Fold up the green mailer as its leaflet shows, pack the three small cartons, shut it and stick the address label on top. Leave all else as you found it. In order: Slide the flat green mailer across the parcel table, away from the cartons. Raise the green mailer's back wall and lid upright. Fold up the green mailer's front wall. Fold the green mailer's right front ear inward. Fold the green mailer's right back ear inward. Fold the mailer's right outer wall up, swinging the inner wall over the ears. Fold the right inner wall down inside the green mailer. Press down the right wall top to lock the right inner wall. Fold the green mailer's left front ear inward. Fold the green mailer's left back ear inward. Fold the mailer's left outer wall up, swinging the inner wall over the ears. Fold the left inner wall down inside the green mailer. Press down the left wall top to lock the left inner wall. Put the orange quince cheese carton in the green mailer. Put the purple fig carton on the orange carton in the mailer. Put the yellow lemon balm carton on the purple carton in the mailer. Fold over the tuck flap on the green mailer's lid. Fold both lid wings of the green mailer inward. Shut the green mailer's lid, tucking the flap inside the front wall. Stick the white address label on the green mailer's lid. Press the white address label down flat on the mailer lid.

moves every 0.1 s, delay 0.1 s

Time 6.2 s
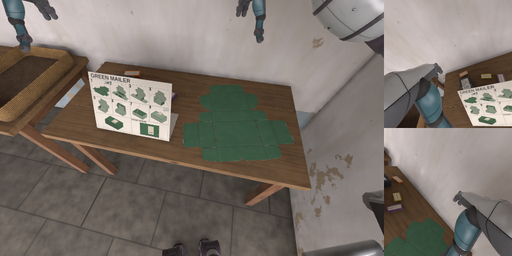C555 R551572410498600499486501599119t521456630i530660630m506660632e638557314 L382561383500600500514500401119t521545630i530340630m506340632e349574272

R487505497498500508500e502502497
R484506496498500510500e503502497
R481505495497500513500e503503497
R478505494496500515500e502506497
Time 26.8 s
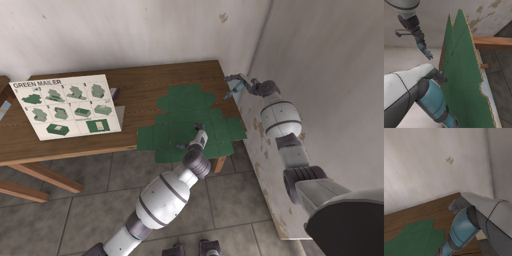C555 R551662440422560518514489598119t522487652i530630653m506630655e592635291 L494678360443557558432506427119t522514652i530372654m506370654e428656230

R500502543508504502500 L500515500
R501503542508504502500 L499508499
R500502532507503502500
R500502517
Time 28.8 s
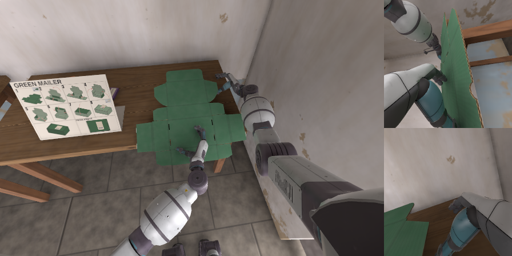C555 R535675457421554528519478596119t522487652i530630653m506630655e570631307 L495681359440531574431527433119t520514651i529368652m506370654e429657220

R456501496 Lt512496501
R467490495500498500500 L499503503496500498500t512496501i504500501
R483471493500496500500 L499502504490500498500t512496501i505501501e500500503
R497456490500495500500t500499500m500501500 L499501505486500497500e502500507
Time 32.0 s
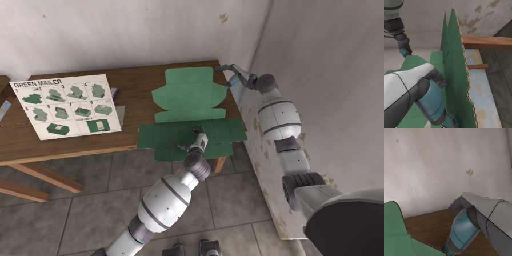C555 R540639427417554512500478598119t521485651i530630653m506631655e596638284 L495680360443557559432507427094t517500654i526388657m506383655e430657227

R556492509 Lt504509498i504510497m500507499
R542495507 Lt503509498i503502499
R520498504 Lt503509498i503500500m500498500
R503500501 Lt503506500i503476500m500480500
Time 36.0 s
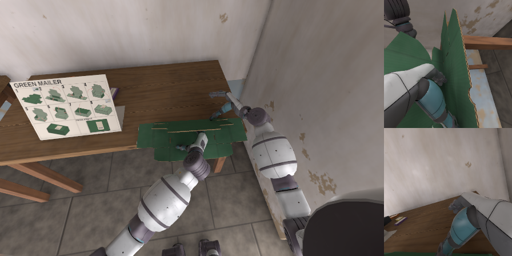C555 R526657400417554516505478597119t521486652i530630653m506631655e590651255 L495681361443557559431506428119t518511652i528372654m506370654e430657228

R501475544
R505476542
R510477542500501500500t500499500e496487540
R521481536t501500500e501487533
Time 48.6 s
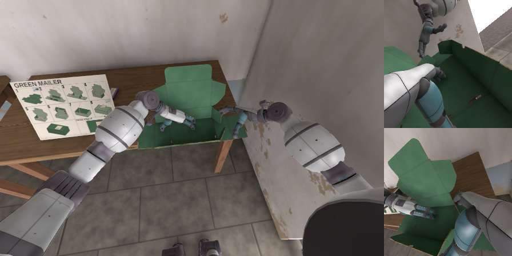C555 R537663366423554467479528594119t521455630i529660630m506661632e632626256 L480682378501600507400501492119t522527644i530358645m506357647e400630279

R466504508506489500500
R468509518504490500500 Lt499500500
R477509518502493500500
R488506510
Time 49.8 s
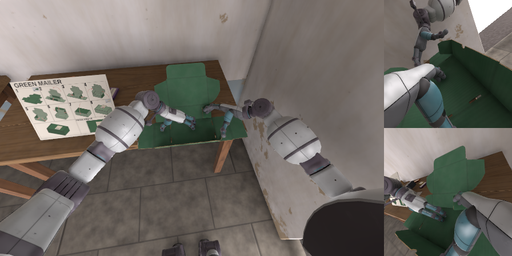C555 R524665371428556460466522592119t521455630i530660631m506660632e622631266 L480682378501600507400501492119t522527644i530358645m506357647e400630279

hold
hold
hold
Lm501506502
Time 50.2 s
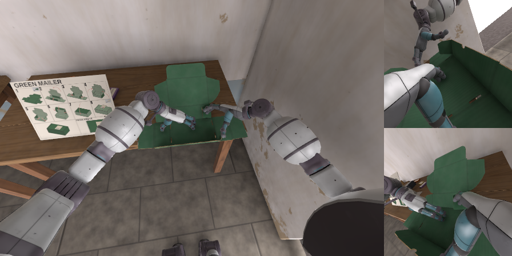C555 R524666371428556460466522592119t521455630i530660631m506660631e622631266 L480682378501600507400502492119t522527644i530358645m506357647e400630279

Re490509496
Rm500501500e479517492
Re473522490 Lt500499500
Rm500500501e471521491
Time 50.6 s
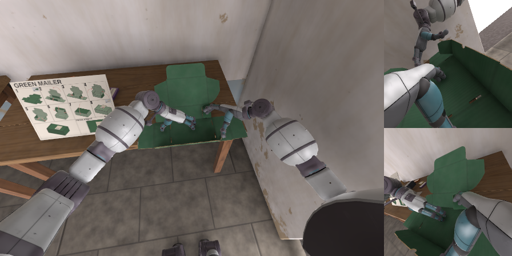C555 R524665371427556460466521592119t521455630i530660631m505661631e616636263 L480682378501600506400501492119t522527644i530358645m506357646e400630279

Re470520492
Rm500500501e469519493 Lm502506503
Re467518494 Lt501500500
Rm501500500e468516495 Lm502506504
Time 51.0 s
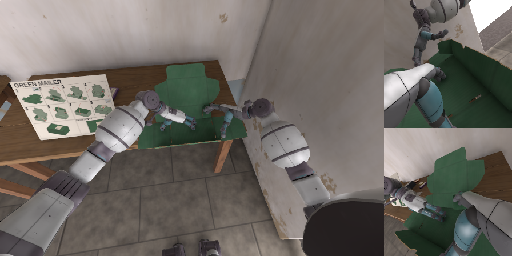C555 R524666371427556460467522592119t521455630i530660631m505661632e603644260 L480682378501600506400501492119t522526644i530358645m506356646e400630279

Lt502500500
R500502501 Lm501506504
Lt502501500
hold
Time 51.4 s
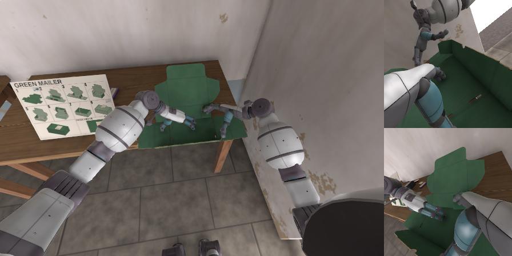C555 R524666371428556460466522592119t521455630i530660631m506660632e599646260 L480682378501600507400502492119t523527644i530358645m506356647e400630279

Lt502501500m501506503
Rt500501500
R508504493504501502500t500505503i500496504m499496504e499505483
R522509481510504505500t500507507i500493507m499492507
R534513472513506506500t501510510i500490510m500490510
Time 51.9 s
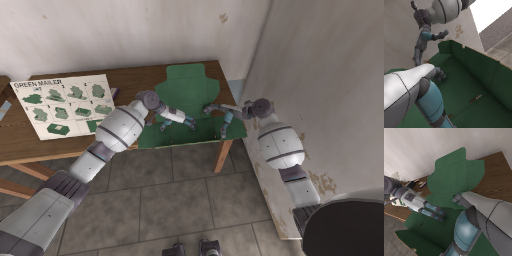C555 R526667369426557463467518593119t521458632i530658633m506658634e599648252 L480682378501600506400502492119t523527644i530358645m507357647e401630278

R541510472512508506500t501511510i500489510m500489510
R545503479507508505500t500512508i500488509m500489509 Lm500505502
R549497488501508503500t500509505i500488508m500488508
R552491494496508502500t500506503i500488507m500488507 Lm501505502
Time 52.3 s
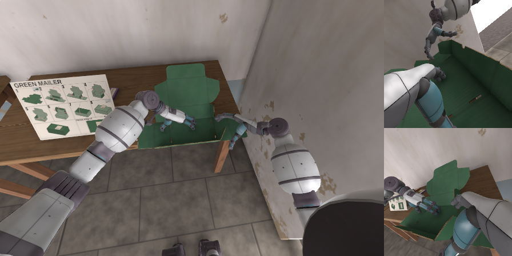C555 R543669360419555480477502597119t521471643i530644644m506645646e603648233 L480682378501600507400502492119t523527644i530358645m506357647e400630279

R552491494494509501500t500503502i500489507m500488507e518491483 Lt503499500
R551493489493511501500t500502501i500489506m500489505
R547496484492513501500t500503502i500489505m500489503 Lt502499501
R542499480491515501500t500505503i500489502m500489501
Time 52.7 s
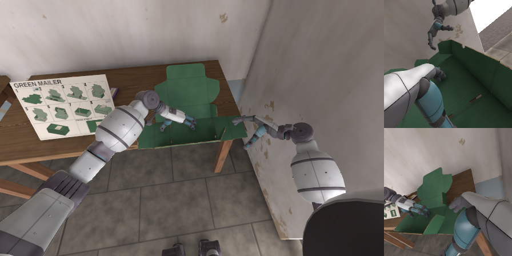C555 R564665356416552487491510599119t521477646i530631653m506631654e610644223 L480682378501600506400501492119t524527644i530358645m506357646e400629279

R537502478491516501500t500508505i500491501m500493501
R533504478491516500500t500510505m500494500 Lm501505503
R530505477491516500500t500511504i500496500m500496500
R522503483494512500500t500512503 Lt501499500
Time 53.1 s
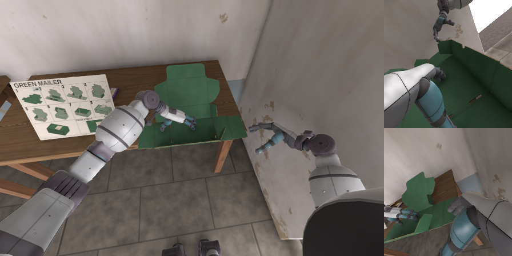C555 R579665348414551500513522597115t521485651i530620654m506621654e611641207 L480682378501600506400501492119t523527644i530358645m506357646e400629279

R511502492497506500500t500509501m500498500
R502501500t500507500
Rt500502500i500498500m500498500 Lt501499500
Rt500501500i500501500m500500501
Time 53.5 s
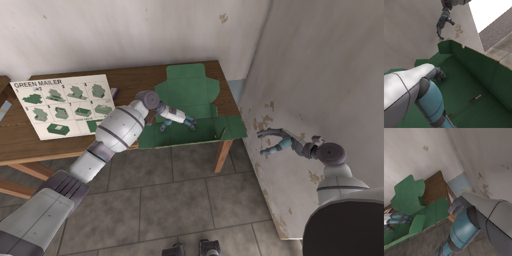C555 R583666344414551505521526594101t522497653i530618655m506618654e610641204 L480682378501600507400501492119t523527644i530358645m506356646e400629279

Rt500501500i500501500e506496499
Ri500501500m500501500e521487497 Lt500500501
Re533478496
Re537474496
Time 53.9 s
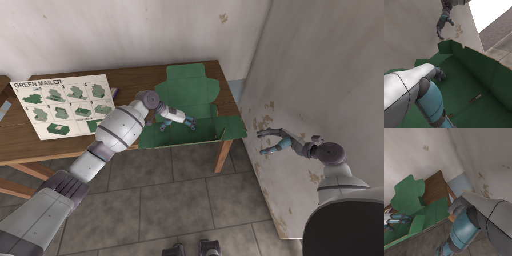C555 R583666344414551505521526594100t522498653i530618655m506619655e618636203 L480682378501600506400501492119t523527644i530358645m506356646e401630279

Re536473499 Lt500499500
R500501501e536472500
Re535471502 Lm501505503
Re534470504
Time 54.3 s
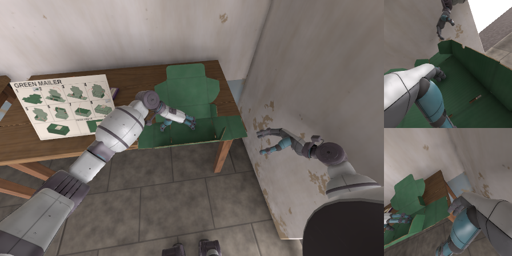C555 R583666344414551505521526594100t522498653i530618655m506619654e632624203 L480682378501600506400501492119t522527644i530358645m506357646e400630279

Re532469506
Re531469508
Re529469510 Lt499500500
R500502501e527470512
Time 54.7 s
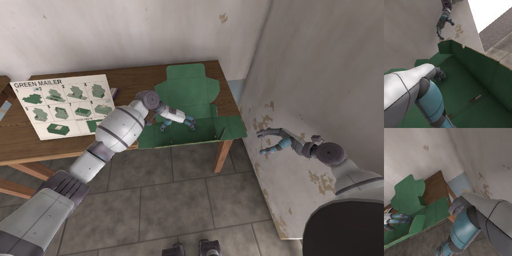C555 R583666344414551505521526594100t522498653i530618655m506619654e645612206 L480682378501600507400501492119t522527644i530358645m506357646e400630279

Re527467514
R500501502e525468515
R500500502e524467516
Re520471517
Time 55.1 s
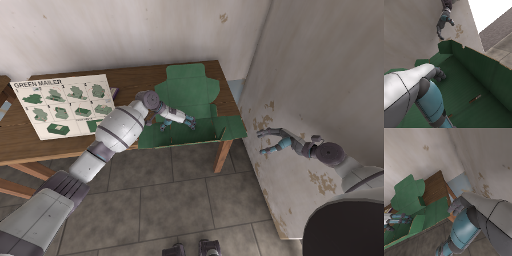C555 R583666344414551505521526594100t522498653i530618655m506619654e655599213 L480682378501600507400502492119t522527644i530358645m506357647e400630279

Re519470518
Re516473518
Re515473518
Re513475518
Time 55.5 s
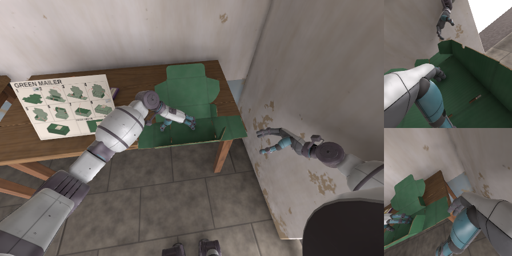C555 R583666345414551505521526594100t522498653i530618655m506619654e662587220 L480682378501600507400502492119t522527644i530358645m506357647e400630279

Re511477517
Re509480515
Re507483514
Re507483513
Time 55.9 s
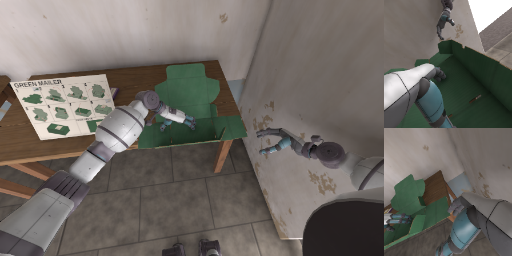C555 R583666344414551505521526594100t522498653i530618655m506619654e666580225 L480682378501600507400502492119t521527644i530358645m505356647e401630279

R501505499 L502501502500500500500
R501504500
L501502501m501505501
Lm500499498
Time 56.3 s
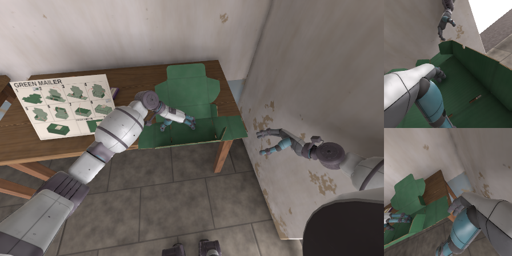C555 R583666344414551505521526594100t522498653i530618655m506619654e666581224 L480682378502600507400503491119t522527644i530358645m507361649e401630278

Lm499497498
R501501501e498505496
Re495511492 Lm499497499
R501502499e493515489
